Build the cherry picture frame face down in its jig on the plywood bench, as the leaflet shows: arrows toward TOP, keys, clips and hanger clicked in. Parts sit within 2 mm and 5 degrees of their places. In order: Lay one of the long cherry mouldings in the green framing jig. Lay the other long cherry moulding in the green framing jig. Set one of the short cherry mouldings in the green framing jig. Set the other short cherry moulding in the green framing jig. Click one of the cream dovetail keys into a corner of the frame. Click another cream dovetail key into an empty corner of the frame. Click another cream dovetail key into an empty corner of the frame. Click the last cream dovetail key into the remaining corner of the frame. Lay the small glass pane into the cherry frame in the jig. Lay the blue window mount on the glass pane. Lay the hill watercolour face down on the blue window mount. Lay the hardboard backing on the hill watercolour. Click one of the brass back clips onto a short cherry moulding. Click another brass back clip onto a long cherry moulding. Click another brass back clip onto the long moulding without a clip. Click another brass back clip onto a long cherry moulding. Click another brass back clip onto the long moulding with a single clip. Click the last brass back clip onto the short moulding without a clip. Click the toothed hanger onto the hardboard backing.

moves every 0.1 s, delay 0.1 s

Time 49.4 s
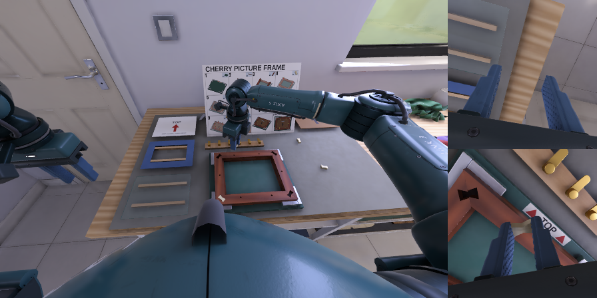C548 R509601346499600500552500585021e578543312 L413578295499600499401499488046e368532237 E496548

R465508485500513500500
R479514491500508500500
R491511496
hold
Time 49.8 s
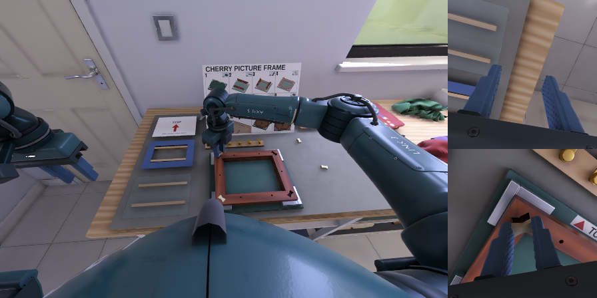C548 R495606340500600500565500576021e566546314 L413578295499600499401499489046e368532237 E496548

hold
hold
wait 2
R500502501501500501500
R500503502503500502500
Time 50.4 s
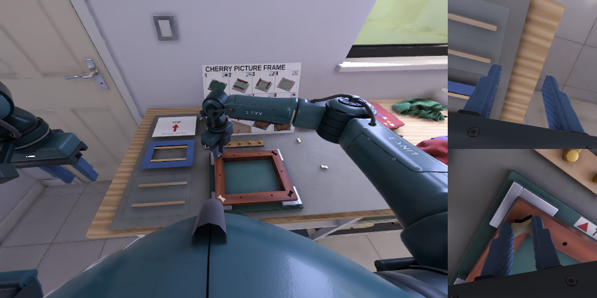C548 R495606340499600500565500576021e566546314 L413578295499600500401499488046e368532237 E496548

R501504501
R501503500
R500503500
R500503500
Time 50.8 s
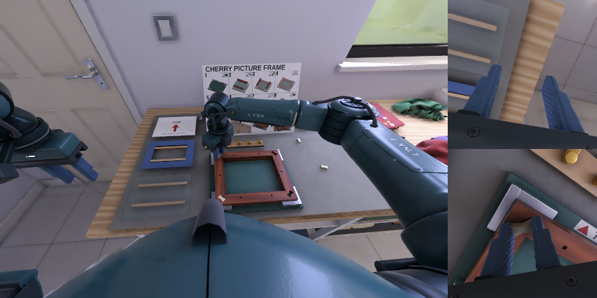C548 R496607341498600503565499576021e568547313 L413578295499600500401499488046e368532237 E496548

hold
hold
hold
R500500500500501500510
R500500500500500500506
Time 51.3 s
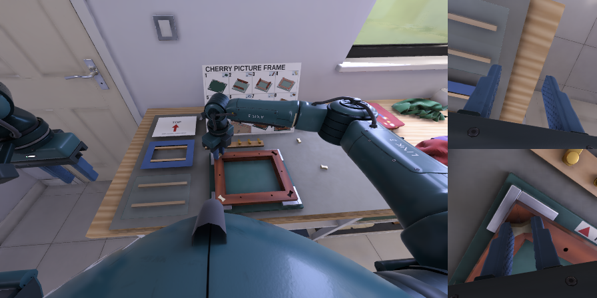C548 R496608341498600503565499576021e568547313 L413578295499600500401499488046e368532237 E496548

hold
hold
hold
R500496500
R500493500
